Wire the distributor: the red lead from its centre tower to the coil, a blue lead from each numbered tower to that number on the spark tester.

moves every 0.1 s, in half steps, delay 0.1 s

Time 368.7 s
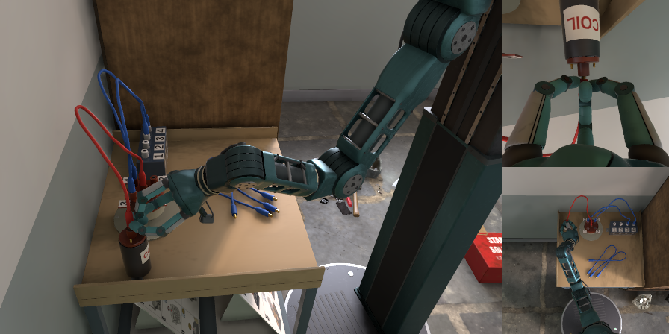C538 R452638385414538465512448415010t500483653i509505647m512493630e555632422

Rt500524488
R497508506t500521489
R499508504
hold
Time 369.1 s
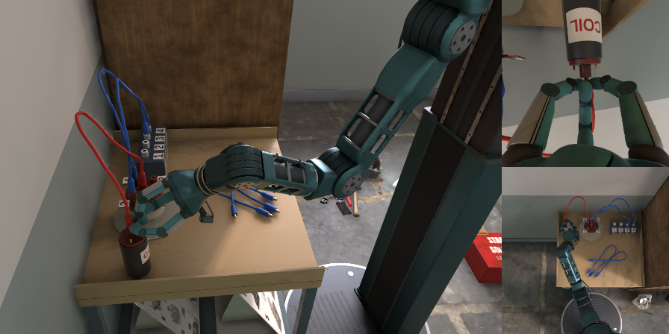C538 R452639386414539465511448415009t500491651i513508649m512493630e555632422

hold
hold
Rt500489499i508505499
Rt500487501
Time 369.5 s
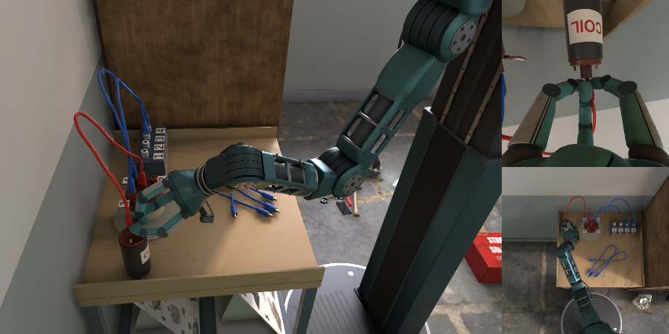C538 R452639386414539466511449415008t500493651i514508649m512493630e555632422

Rt500487501
Rt500488500i509505503
Rt500497498i502501503
Rt500502497i499499503
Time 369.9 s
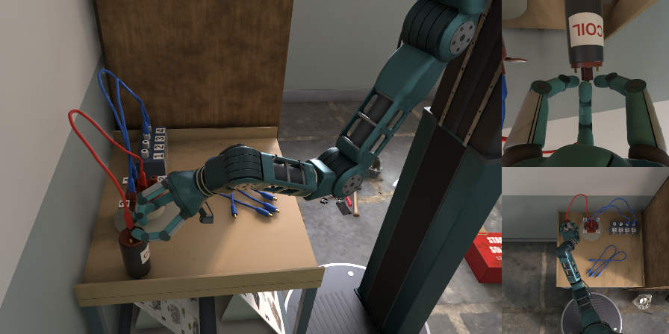C538 R451640387415539466510449415024t500479652i522513649m512493630e556632422

Rt500506497
hold
hold
hold
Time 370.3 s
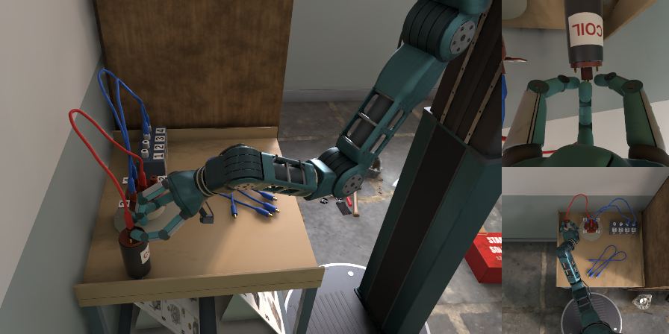C538 R451640386415539466510449415021t500482648i521512652m512493630e556632422

R500490498504498501500t500500501i499500501
R501480496508498501500
R501474496508496501500t500501500
R503476496508496501500t500501499
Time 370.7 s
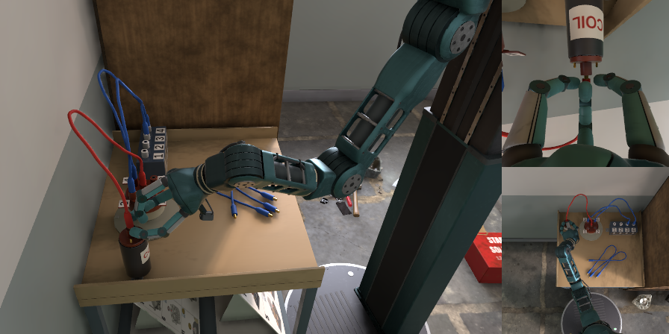C538 R452637386415540466512452413020t500482649i521512653m512493630e555632421

R500484498
hold
R500500500t500498501
hold
Rt500499501
hold
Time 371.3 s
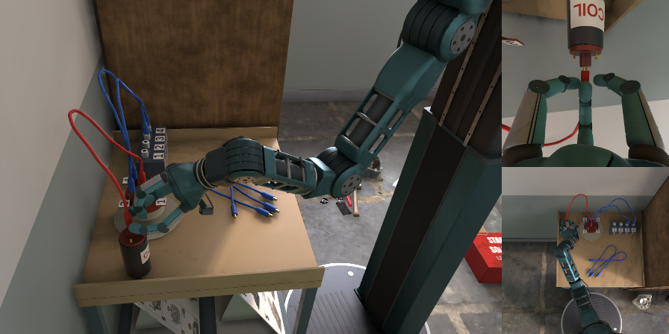C538 R452635386415541466513454412020t500481649i520512653m512493630e554631420

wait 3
Rt500499501
hold
Rt500499501
hold
Rt500499500
Rt500499501
Rt500498501
Rt500498501
Rt500497502
R496496499497498494500
R494494499495494489500
R494494501495494491500
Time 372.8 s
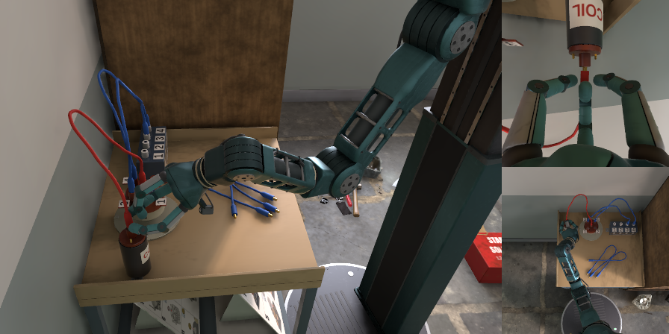C538 R451634385417542465513453413024t500477652i520512653m512493630e553631420

hold
hold
hold
hold
Rt500510500i492495500
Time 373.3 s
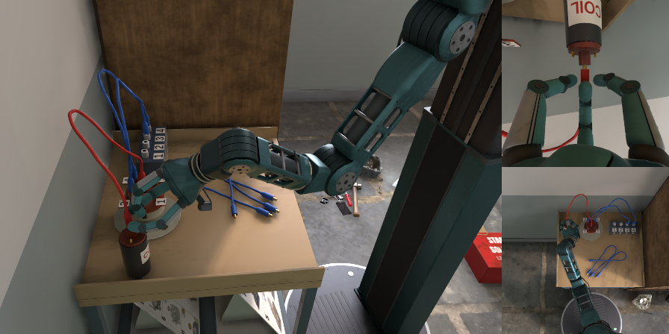C538 R451634386419544462513451414024t500476653i520512653m512493630e552630421

Rt500512500i482489491
Ri481489490
Rt500506499i482489488
Rt500509497i483490487
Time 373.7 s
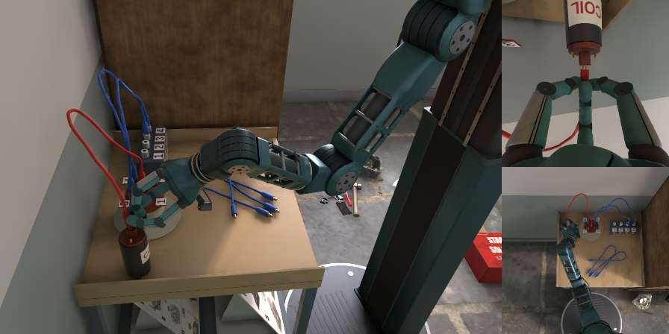C538 R451634386419544462513451414011t500484654i510506649m512493630e552630421

Rt500513495i483490487
Rt500517492
Rt500520489
Rt500523486
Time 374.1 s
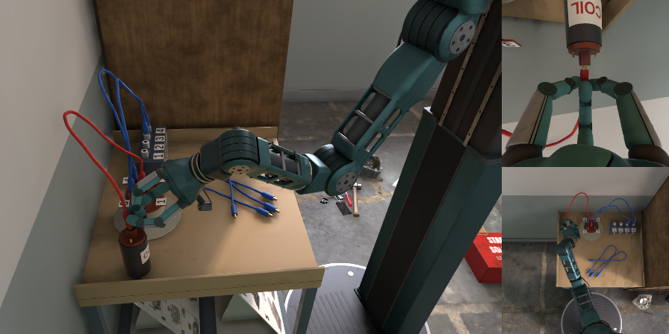C538 R451634386418544463513451414010t500484654i509505649m512493630e552630421

Rt500524485
hold
hold
hold
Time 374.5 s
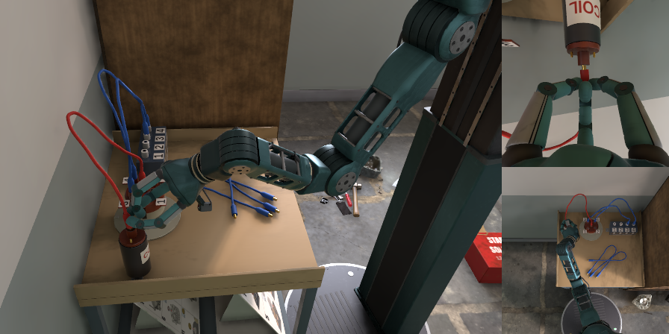C538 R451634385419544462513451414009t500487653i511506649m512493630e552630421

R501504504
R503510505
R503518505
R503526505
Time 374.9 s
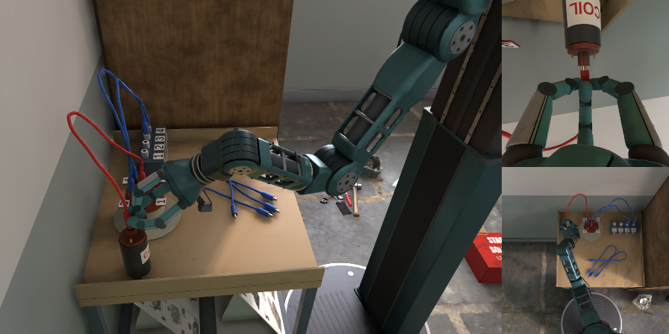C538 R451634385418543462514451414009t500488652i511506649m512493630e552630421

R501532504t500504498
R500536502t500507496
Rt500511493
R500532502t500514491
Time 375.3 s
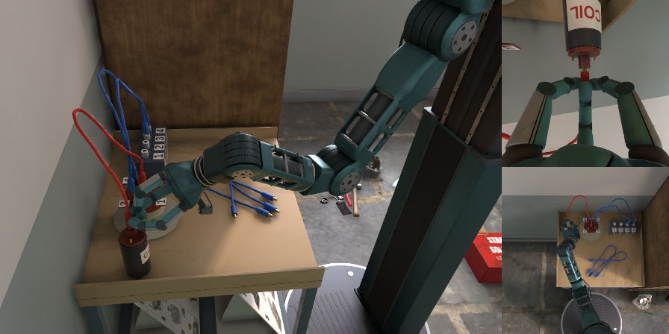C538 R451635386417541462515450415010t500486652i510506649m512493630e553631421

R500522500t500517490
R500512500t500520488
R500510500
R500510500
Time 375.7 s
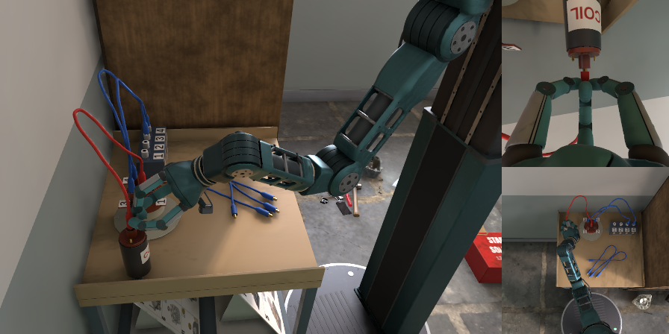C538 R451635386418543462514451414009t500487651i511506649m512493630e553631421

hold
hold
R500516500t500509495
R500522500t500514491
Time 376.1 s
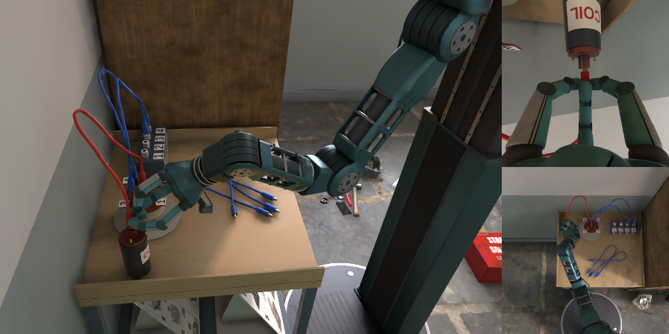C538 R451635386418543462514451414009t500488651i511506649m512493630e553631421

R502530502t500517490
R502538502t500520488
R502546502t500522487
R500550500t500524486
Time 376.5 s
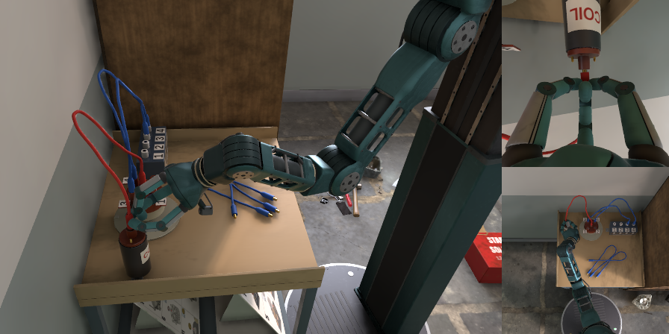C538 R452636386417541462515450415009t500489650i512507649m512493630e553631422

R498552502
R498552500
R498542498505500491500
R501528496
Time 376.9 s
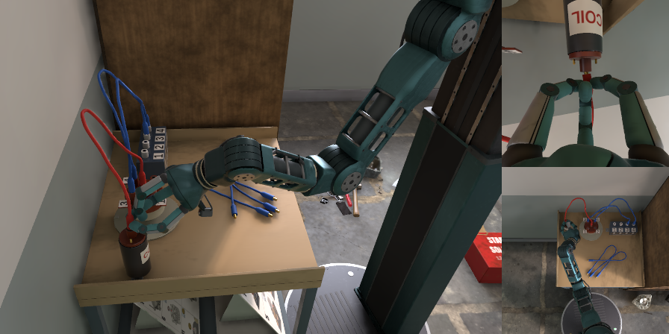C538 R451637386417540462515450415008t500493649i514508650m512493630e554632422

R501518496
R501508496
R500508498
R500508498
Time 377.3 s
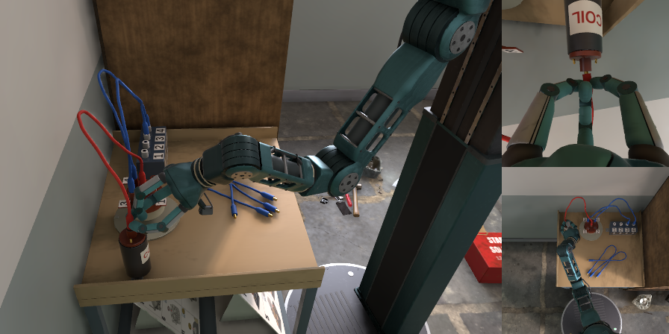C538 R451636386418543463513451414008t500493650i514508650m512493630e553631421

hold
hold
Rt500484499i510506500
Rt500483501i513508501
Rt500483500
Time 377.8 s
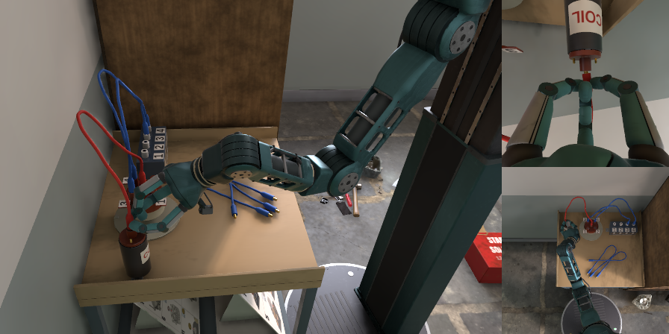C538 R451637386418544463513451414013t500488648i516509649m512493630e553631421

Rt500491499i508504502
Rt500501499i498499502
Rt500506499i495497501
Rt500507499
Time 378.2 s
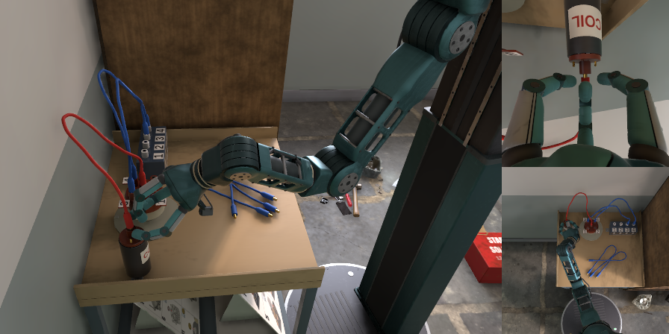C538 R451637386418544463513451414028t500476648i525515652m512493630e553631421

Rt500504500i496498500
hold
hold
hold
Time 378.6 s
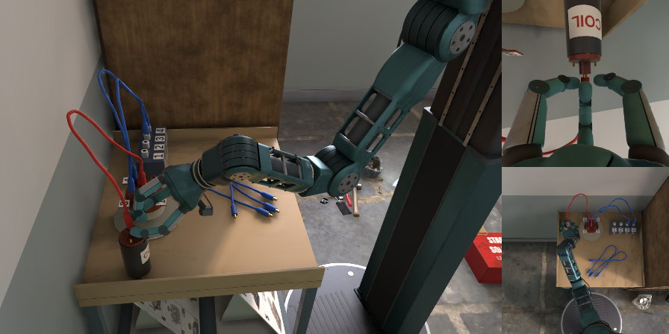C538 R451637386418544463513451414020t500482648i521512652m512493630e553631421

hold
R500494498501502506500
R500488498500502512500
R500484498500504514500t500499501
R500484498502504514500
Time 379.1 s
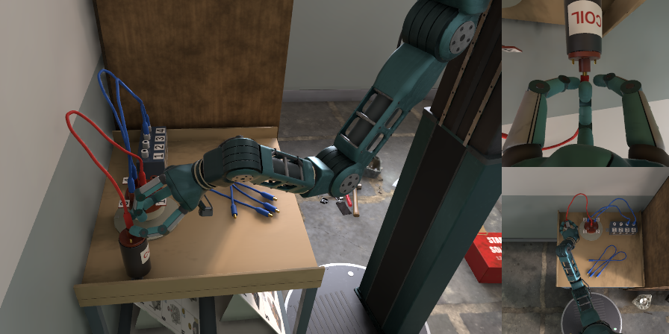C538 R451636386416541464514452413020t500482648i520512652m512493630e554631421

R500490498
hold
hold
hold
Rt500499501
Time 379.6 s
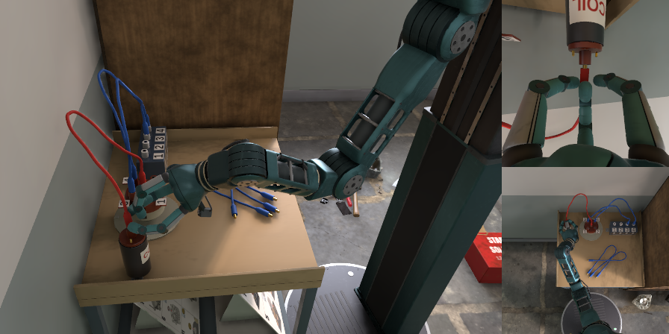C538 R451634385413536465516454413021t500481649i520512652m512493630e556632421

hold
Rt500498501
hold
hold
Rt500499501
Rt500499501
Rt500498501
Rt500498501
hold
hold
R498500500
R496500499
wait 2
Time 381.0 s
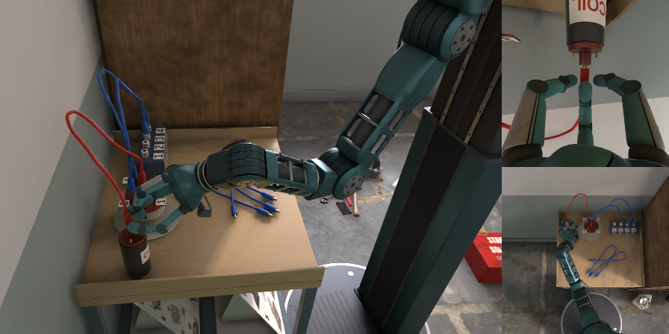C538 R451634385413536465516454413024t500476652i520512652m512493630e555632421

hold
Rt500512500i486492497
Ri480488490
Ri480488489
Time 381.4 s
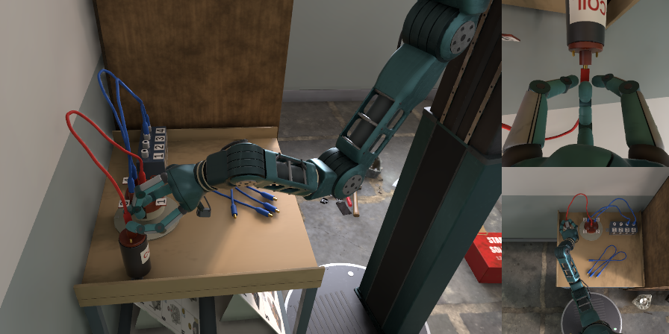C538 R451634385413536465516454413015t500482653i514508651m512493630e555632421

Rt500507499i480488485
Rt500512496i481489485
Rt500518493i481489485
Rt500523488
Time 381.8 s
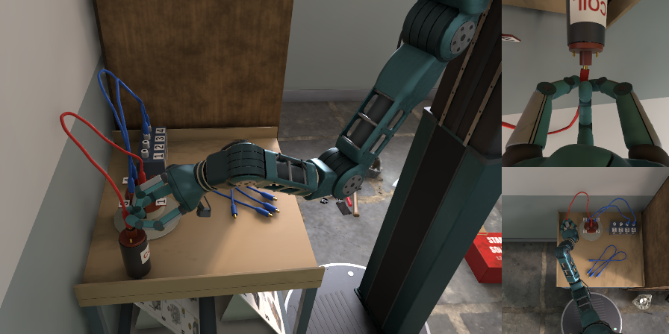C538 R451634385413536466516454413010t500483655i508505648m512493630e555632421

Rt500527484
Rt500528483
hold
hold
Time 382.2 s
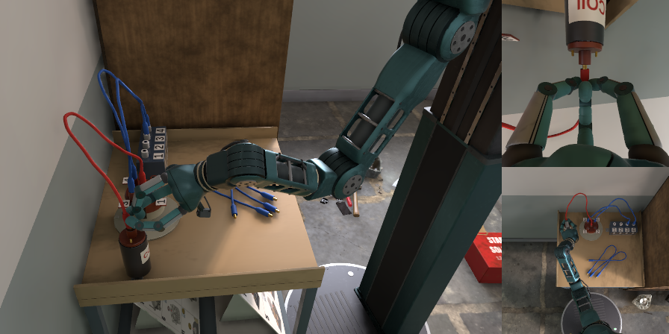C538 R451634385413536465516454413010t500486654i510506649m512493630e555632421

R499500504
hold
R501502506
R503506506
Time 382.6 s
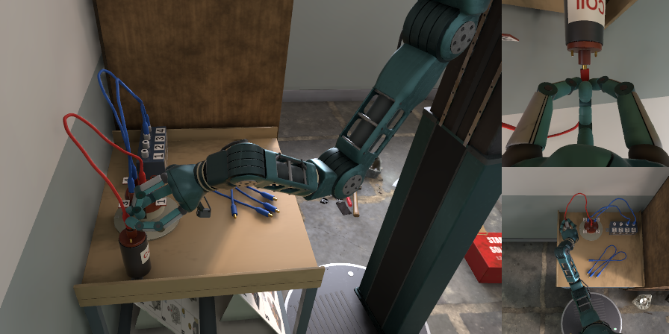C538 R451634385413536465516454413009t500487653i511506649m512493630e555632421

R503510506
R503512506
R503516506t500503498
R501520506t500506495
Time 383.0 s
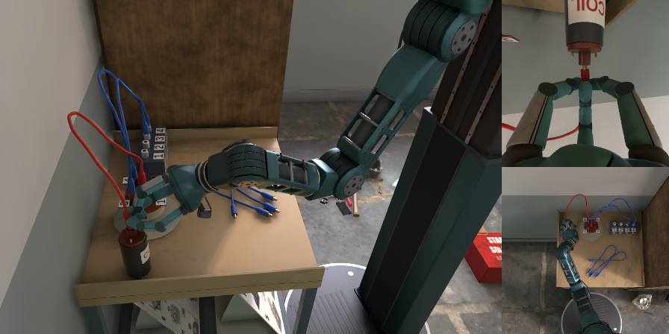C538 R451634385413535465517453413009t500487653i511506649m512493630e556632421

Rt500510492
Rt500517490
R502516500t500523487
Rt500530483
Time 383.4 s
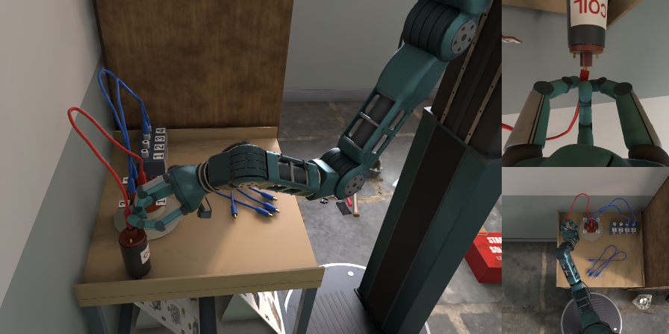C538 R451635386413534465517453413010t500482653i508504648m512493630e556633422

hold
hold
Rt500512495
Rt500517490
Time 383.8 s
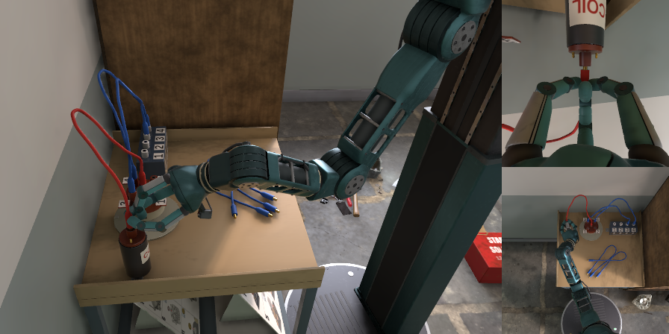C538 R452635385413534465517453413009t500486652i510506649m512493630e556633422

Rt500518489
Rt500520488
Rt500523486
R500516502t500525485
